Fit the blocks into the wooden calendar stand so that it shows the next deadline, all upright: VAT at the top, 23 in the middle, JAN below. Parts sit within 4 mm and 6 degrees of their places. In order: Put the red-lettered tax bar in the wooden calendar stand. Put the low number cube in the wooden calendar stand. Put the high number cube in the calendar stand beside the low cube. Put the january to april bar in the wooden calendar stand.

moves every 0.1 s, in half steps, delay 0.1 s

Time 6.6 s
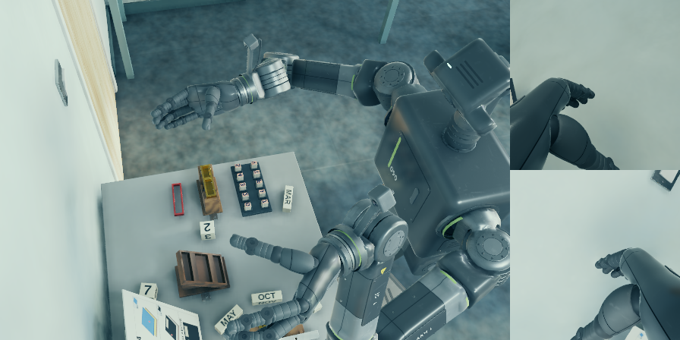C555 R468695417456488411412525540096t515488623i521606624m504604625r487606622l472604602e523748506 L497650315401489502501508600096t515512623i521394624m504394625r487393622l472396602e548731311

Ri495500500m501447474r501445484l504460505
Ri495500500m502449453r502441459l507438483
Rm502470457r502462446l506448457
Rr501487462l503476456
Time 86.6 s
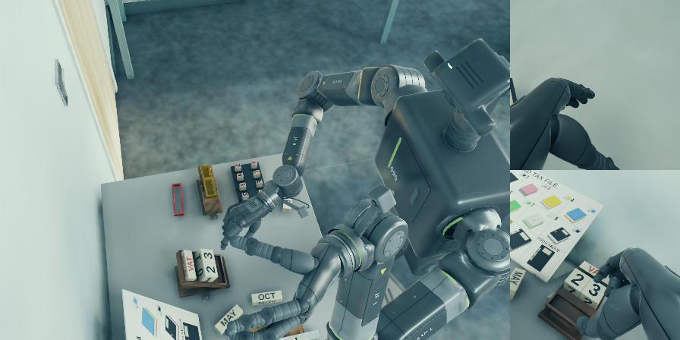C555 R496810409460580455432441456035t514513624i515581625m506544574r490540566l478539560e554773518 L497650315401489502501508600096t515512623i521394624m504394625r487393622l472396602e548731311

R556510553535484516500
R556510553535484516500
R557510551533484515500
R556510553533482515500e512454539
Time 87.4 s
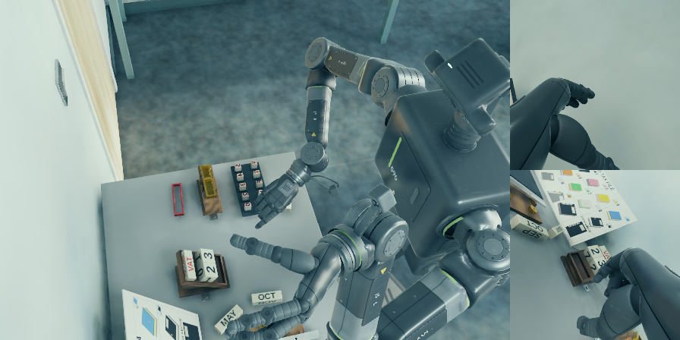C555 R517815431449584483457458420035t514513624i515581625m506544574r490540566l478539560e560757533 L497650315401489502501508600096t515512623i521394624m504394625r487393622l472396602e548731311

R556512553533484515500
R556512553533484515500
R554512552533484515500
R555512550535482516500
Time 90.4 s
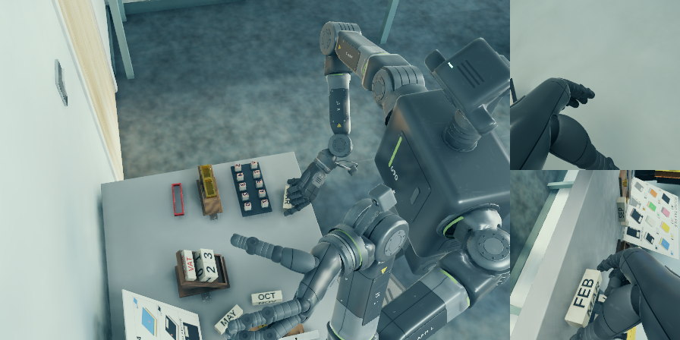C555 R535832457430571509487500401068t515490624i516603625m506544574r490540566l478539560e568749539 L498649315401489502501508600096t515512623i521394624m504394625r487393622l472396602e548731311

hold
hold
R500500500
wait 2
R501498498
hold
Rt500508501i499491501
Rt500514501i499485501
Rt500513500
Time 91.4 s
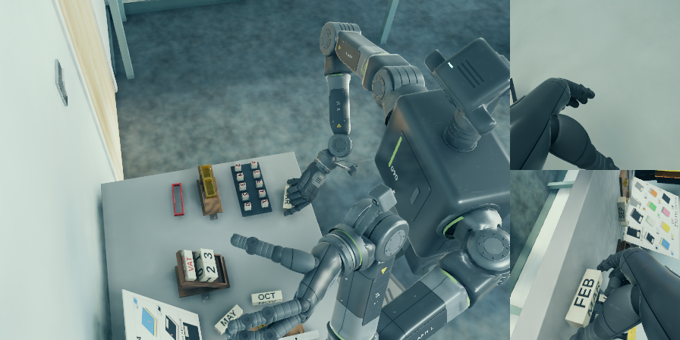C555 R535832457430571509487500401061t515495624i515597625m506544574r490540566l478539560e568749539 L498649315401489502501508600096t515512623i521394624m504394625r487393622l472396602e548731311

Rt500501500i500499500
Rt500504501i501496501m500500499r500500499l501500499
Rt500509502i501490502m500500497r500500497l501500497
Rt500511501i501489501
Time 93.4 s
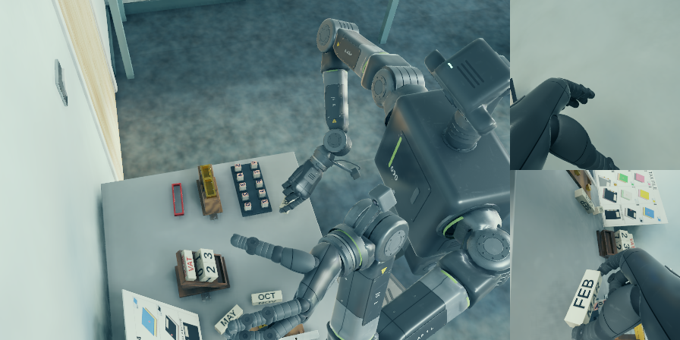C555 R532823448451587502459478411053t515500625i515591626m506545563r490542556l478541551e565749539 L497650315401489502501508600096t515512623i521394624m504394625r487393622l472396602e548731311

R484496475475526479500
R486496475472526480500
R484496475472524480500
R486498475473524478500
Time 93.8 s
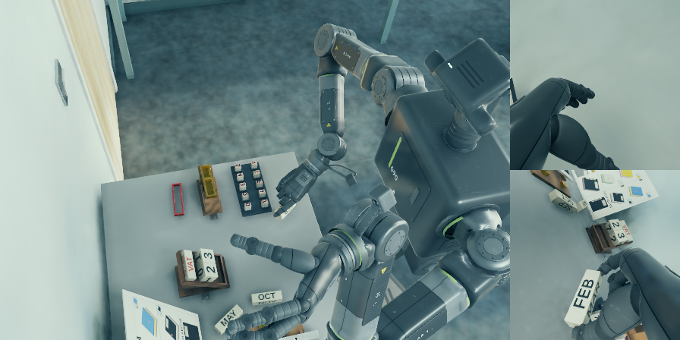C555 R530822443463593493441471425053t515500625i515591626m506545563r490542556l478541551e564752537 L497649315401489502501508600096t515512623i521394624m504394625r487393622l472396602e548731311

R484498475473524478500
R486498475475526479500
R486498474474524481500
R486498474472526480500
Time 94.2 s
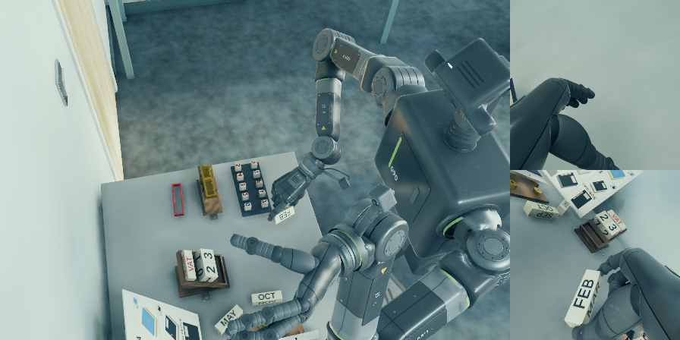C555 R527823438475595481425469441053t515500625i515591626m506545563r490542556l478541551e563756535 L497649315401489502501508600096t515512623i521394624m504394625r487393622l472396602e548731311

R486500475472524480500
R486500475472526480500
R486500475472524480500
R486500475474526481500e495520486
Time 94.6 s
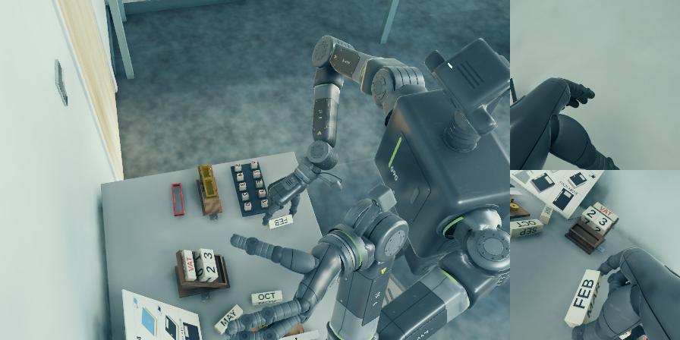C555 R524823432484593467413471461053t515500625i515591626m506545563r490542556l478541551e564761532 L497649315401489502501508600096t515512623i521394624m504394625r487393622l472396602e548731311

R488500476474524481500e496522484
R488500476472526480500
R488500476472526480500
R486500475472526480500
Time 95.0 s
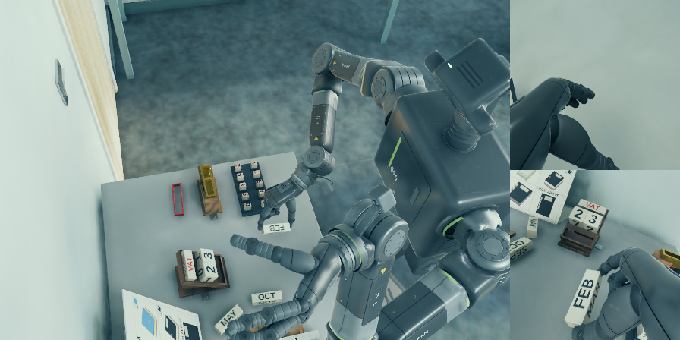C555 R522823427489587452404478482053t515500625i515591626m506545563r490542556l478541551e564766529 L497650315401489502501508600096t515512623i521394624m504394625r487393622l472396602e548731311

R488500474472524480500
R488502476472524480500
R490504477474524481500
R489512478478522484500
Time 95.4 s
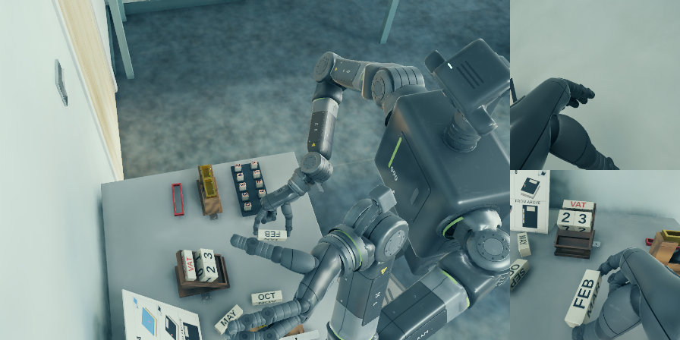C555 R519823422492578438401490501053t515500625i515591626m506545563r490542556l478541551e566771526 L497650315401489502501508600096t515512623i521394624m504394625r487393622l472396602e548731311

R491522481481518487500
R495534488486512492500
R498538493493506496500e510518484
R502534499
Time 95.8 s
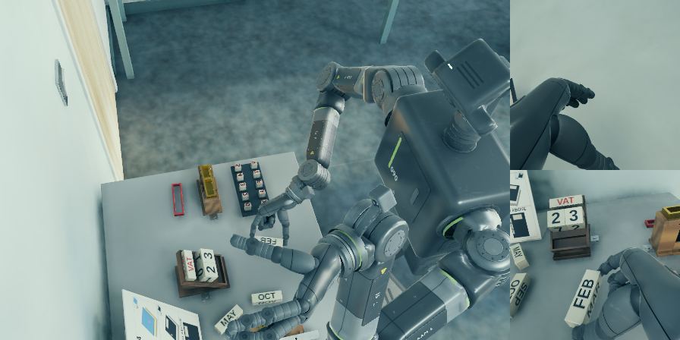C555 R518828419490571430401499512053t515500625i515591626m506545563r490542556l478541551e569777522 L497650315401489502501508600096t515512623i521394624m504394625r487393622l472396602e548731311

R500524500
R502518501
R500512500
hold
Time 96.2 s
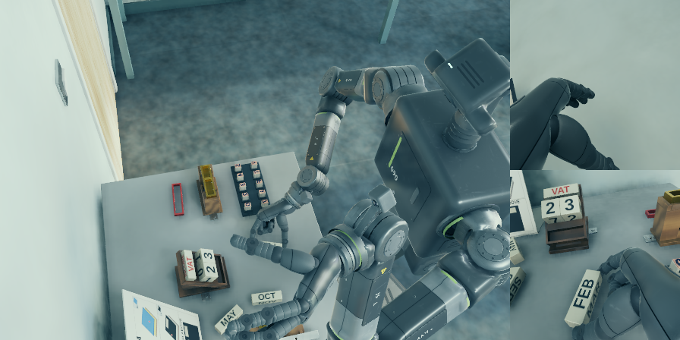C555 R518833418491571430401499513053t515500625i515591626m506545563r490542556l478541551e570778521 L497650315401489502501508600096t515512623i521394624m504394625r487393622l472396602e548731311

hold
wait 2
Li499500500m500507500r500502500
Rt499517500r500501499l500501500 Li497500500m500533494r500520501l501508504
Li495500500m501555473r501551487l503537506
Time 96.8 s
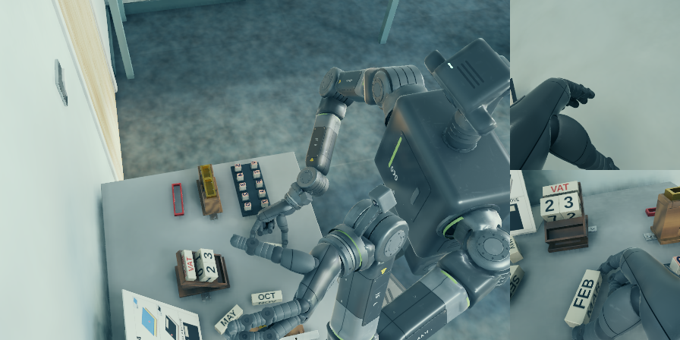C555 R518833418491571430401499513053t515500625i515591626m506545563r490542556l478541551e570778520 L497650315401489502501508600096t515512623i521394624m504398625r487395622l472396602e548731311

Li495500500m502551457r502562458l507561486
Lm502528461r502542447l506553460
Rt502517501 Lm501509478r502516462l505527456
Lm500503492r501502486l501504474
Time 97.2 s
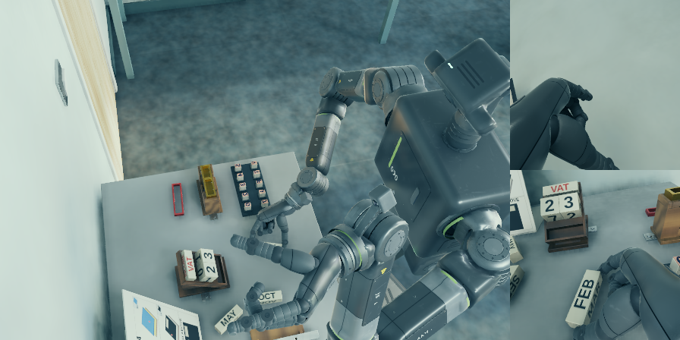C555 R518833418491571430401499513053t514500625i515591626m506545563r490543556l478542551e570778520 L497650315401489502501508600072t515512623i515395624m506456582r489460576l479461579e548731311

Lm500500494r500500498l500500491
Lr500500498
Ll500500498
Lr500500498l500500498
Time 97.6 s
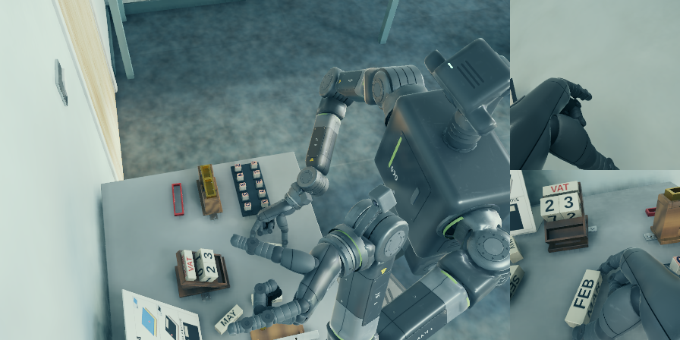C555 R518833418491571430401499513053t515500625i515591626m506545563r490543556l478542551e570778520 L497650315401489502501508600072t515512623i515395624m506456574r490461569l479462563e548731311

Rt501511501i501490501 Lt500498501i500502501r500500498
Rt500503500i500498500 Ll500500498
Rt500499500i500501500 Lr500499499
Rt500498500i500501500
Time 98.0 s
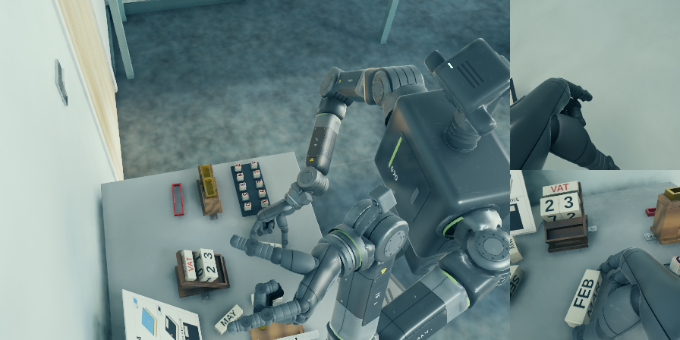C555 R518833418491571430401499513054t515500625i515593626m506545563r490543556l478542551e570778520 L497650315401489502501508600069t515511624i515396624m506456574r490460566l479461560e548731311

Rt500498500i500501500
Rt500498500i500502500
Rt500494500i500507500m500499503r500499502l500499501
Rt500493499i500509499m500499506r500498506l501498505
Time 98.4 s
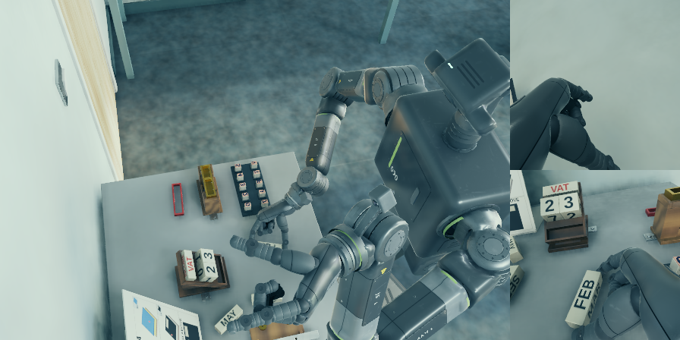C555 R518833418491571430401499513060t515496625i515597626m506545563r490543556l478542551e570778520 L497650315401489502501508600069t515510624i515397624m506456574r490460566l479461560e548731311

Rr500499504l500499503
Rm500500506r500497504l501498505
Rm500500505r500499505l501499504
Rm500499505
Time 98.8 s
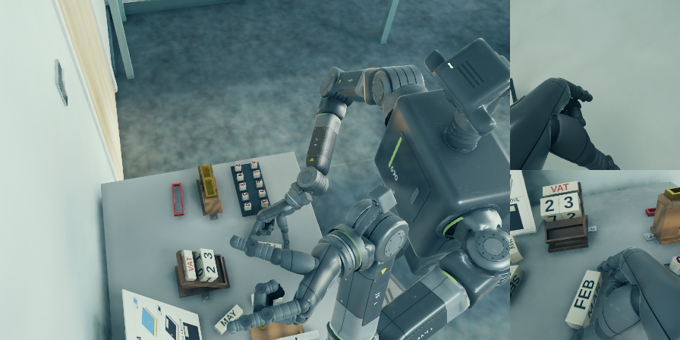C555 R518833418491571430401499513068t515491624i515603625m506544571r490539562l478539557e570778520 L497650315401489502501508600069t515510624i515397624m506456574r490460566l479461560e548731311

Ri500501500r500501503
Rr500500502l500500502
Rr500500501l500500501
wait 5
R501494502 L501504502499502498500
R504480509 L504518509496504493500
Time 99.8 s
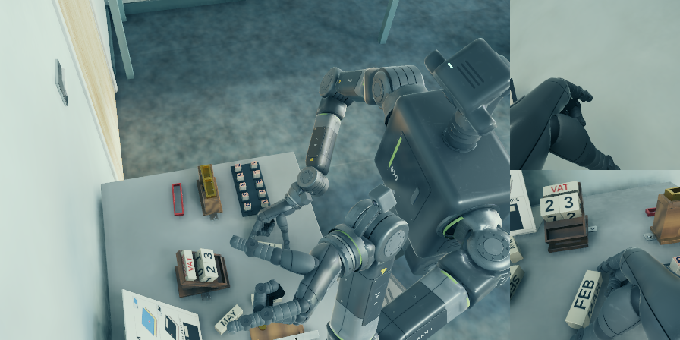C555 R518833418491571430401499513067t515491624i515602625m506543574r490540566l478539559e570778521 L497650315401489502501508600069t515510624i515397624m506456574r490460566l479461560e548731311

R502462521500502500500 L507538521492508485500
R496442538500504500500 L510556532487512480500
R486430552500508500500 L512570540484516475500
R470424564500516500500e486434550 L511580544481518470500e519534484
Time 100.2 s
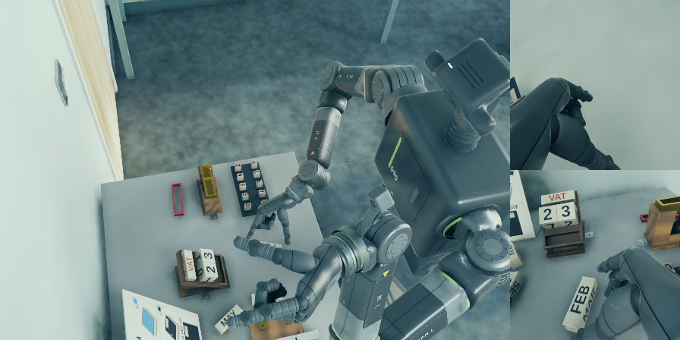C555 R517825424489571430401499514067t515491624i515602625m506543574r490540566l478539559e570771527 L499658319400499508508514599069t515510624i515397624m506456574r490460566l479461560e550736310

R460426572500522500500e486432546 L510584546480520468500e521532485
R450426578500526500500e489428542 L510588548480522468500e520534489
R448430577500526500500e491426539 L510590548482524468500e518538495
R448430577500528500500 L511590551481524470500e517540498
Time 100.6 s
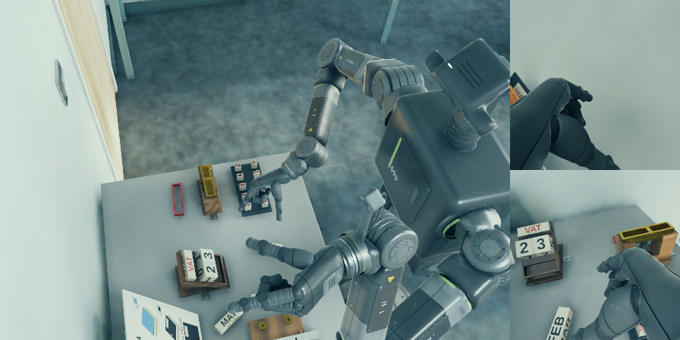C555 R509811438480571433404500529067t515490624i515602625m506543574r490540566l478539559e567757536 L501676329404522520525523594069t515510624i515397624m506456574r490460566l479461560e554743308

R451432576500526500500 L511594551483526471500e522542496
R454436570500524500500 L511596553483528471500e523546498
R459444561500522500500 L509598550483528471500
R466454549500518500500 L511600553485530473500
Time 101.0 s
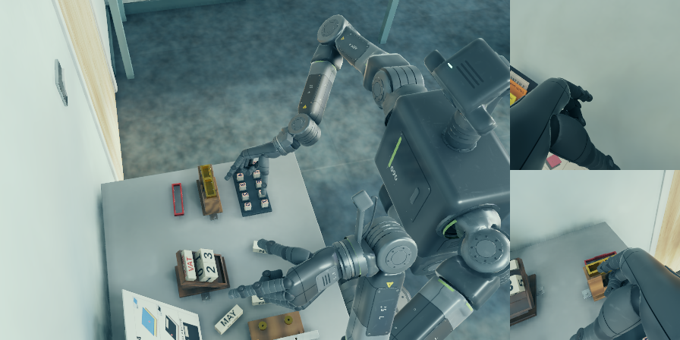C555 R500800451470571437410500543067t515491624i515602625m506543574r490540566l478539559e566745540 L503693339413540531543527586069t515510624i515397624m506456574r490460566l479461560e557750307

R474464536500514500500 L509598552486530475500
R480472528499510502500 L510600555486532475500
R487478519499508502500 L508598554486530475500
R493488511 L510600555488530476500
